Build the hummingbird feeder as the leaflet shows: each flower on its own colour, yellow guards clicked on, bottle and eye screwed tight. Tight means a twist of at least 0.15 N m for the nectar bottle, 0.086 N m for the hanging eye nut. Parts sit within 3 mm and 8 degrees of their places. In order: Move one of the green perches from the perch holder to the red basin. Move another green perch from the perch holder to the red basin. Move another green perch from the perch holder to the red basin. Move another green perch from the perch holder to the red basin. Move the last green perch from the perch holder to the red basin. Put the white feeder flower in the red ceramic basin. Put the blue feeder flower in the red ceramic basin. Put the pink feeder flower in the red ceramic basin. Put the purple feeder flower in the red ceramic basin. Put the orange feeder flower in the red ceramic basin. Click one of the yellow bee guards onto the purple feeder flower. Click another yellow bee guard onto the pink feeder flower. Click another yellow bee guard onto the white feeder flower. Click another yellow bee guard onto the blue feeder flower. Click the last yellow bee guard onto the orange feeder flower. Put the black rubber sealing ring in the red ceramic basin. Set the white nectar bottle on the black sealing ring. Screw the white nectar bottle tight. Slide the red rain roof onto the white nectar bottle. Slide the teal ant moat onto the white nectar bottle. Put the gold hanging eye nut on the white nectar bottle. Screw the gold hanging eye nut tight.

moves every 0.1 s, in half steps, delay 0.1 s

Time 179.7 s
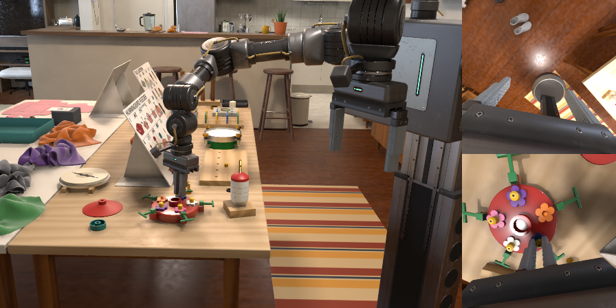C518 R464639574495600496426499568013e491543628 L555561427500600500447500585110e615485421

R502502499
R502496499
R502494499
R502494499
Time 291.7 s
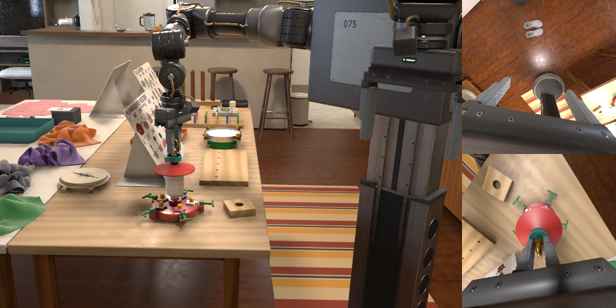C518 R461602563500600500450500413019e466514621 L561546396500600500431500572110e623471402

R503502501500546500500
R503502501500594500500
R503502501500618500500e492494486
R503502501500618500500
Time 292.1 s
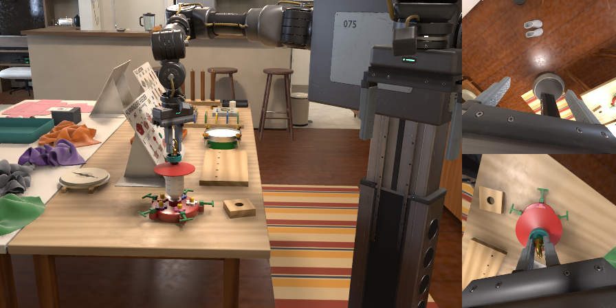C518 R461602563500600500414500449019e466514621 L561546396500600500431500572110e623471402

R503502501500618500500
R503502501498618501500
R503502501498618501500
R503502501498620501500
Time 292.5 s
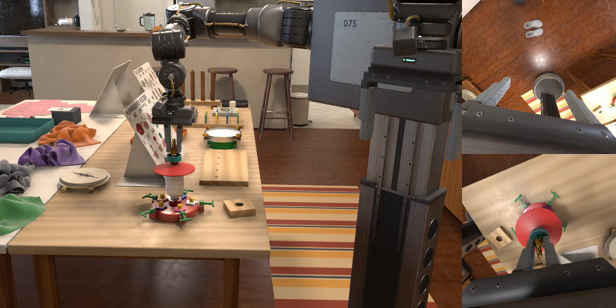C518 R462602563500600500405500530019e466515621 L561546396500600500431500572110e623471402

R503502501500620500500e493496488
R503502501500618500500
R503502501500620500500
R503502501500620500500
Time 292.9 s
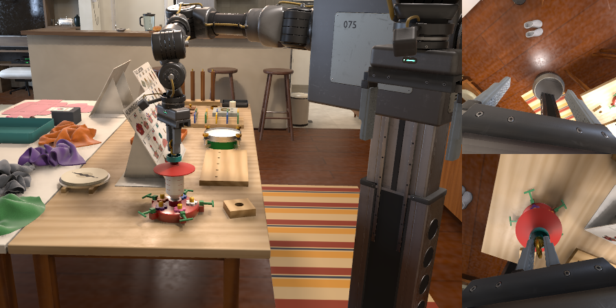C518 R462602563500600500460500592019e466515621 L561546396500600500431500572110e623472402

R503502501500618500500
R503502501498620501500e493496488 Le484504500
R503502501498618501500
R503502501499620498500
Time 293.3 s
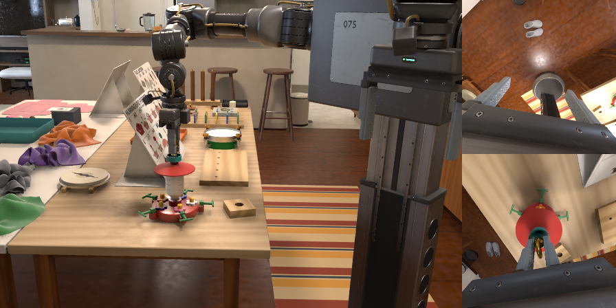C518 R462602563499600500531500595019e466515621 L561546396500600500431500572110e623471402

R503502501499622498500
R503502501498620501500
R503502501500620500500
R503502501500618500500e493496488
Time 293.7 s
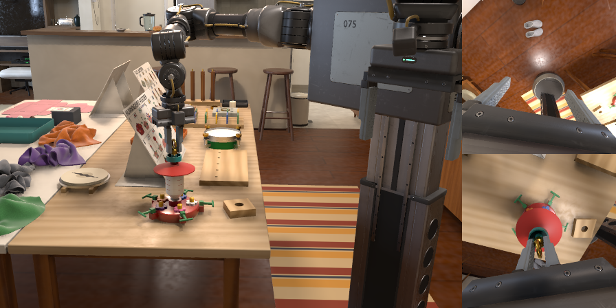C518 R462602563500600500596500529019e466515621 L561546396500600500431500572110e623472402

R503502501500618500500
R503502501500620500500
R503502501497620499500
R503502501498620501500
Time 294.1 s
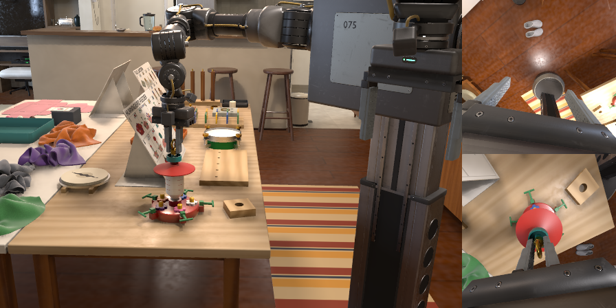C518 R461602563500600500586500448019e466515622 L561546396500600500431500572110e623472402

R503502501500620500500e492496486
R503502501499612498500
R503502501500574500500
R503502501500528500527
